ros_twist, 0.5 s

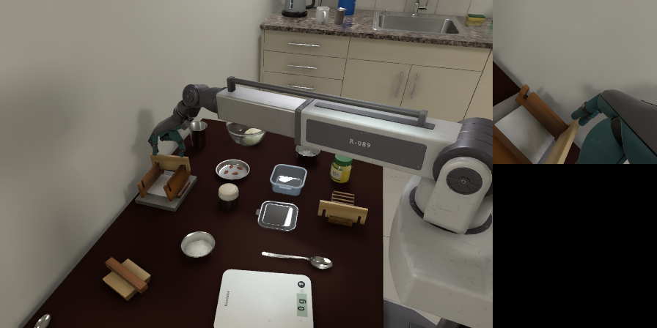R 843 -91 120, 0 0 -100, 97 24 0, 71, tips 15 5 122, 24 91 123, 6 91 123, -8 31 79, -18 32 70. Base. Camera 225 696 768, 32 -75 -58, -92 -40 0

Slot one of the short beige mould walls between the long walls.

twist: {linear: {x: -0.018, y: -0.001, z: -0.029}, angular: {x: -0.01, y: -0.01, z: -0.05}}
gripper: {position: 0.072}
thumb: {thumb_x: 0.000, thumb_y: 0.000, thumb_z: 0.000}
index: {index_x: 0.000, index_y: 0.000, index_z: 0.000}
middle: {middle_x: 0.000, middle_y: 0.000, middle_z: 0.000}
ring: {ring_x: 0.000, ring_y: 0.000, ring_z: 0.000}
little: {little_x: 0.000, little_y: 0.000, little_z: 0.000}
cmd_vel: {linear: {x: 0.000, y: 0.000}, angular: {z: 0.000}}
